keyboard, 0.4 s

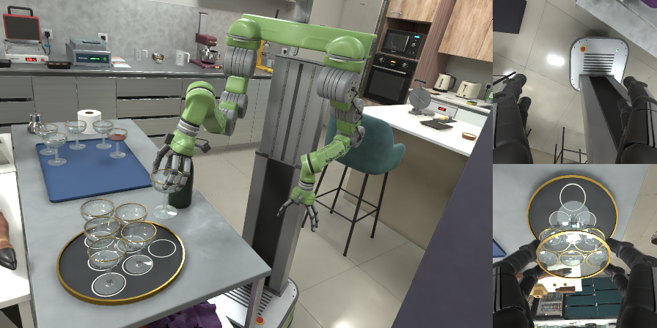R -167 477 868, -29 94 -17, 51 0 -86, 83, tips 18 -51 147, 18 48 147, -18 45 147, -18 -50 147. L 313 739 1138, 0 100 0, -87 0 50, 126, tips 18 74 147, 18 -74 147, -18 -74 147, -18 74 147. Base. Camera 744, 6 42 91, 99 -14 0

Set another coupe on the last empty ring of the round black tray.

R> a2 f24 w3 x14
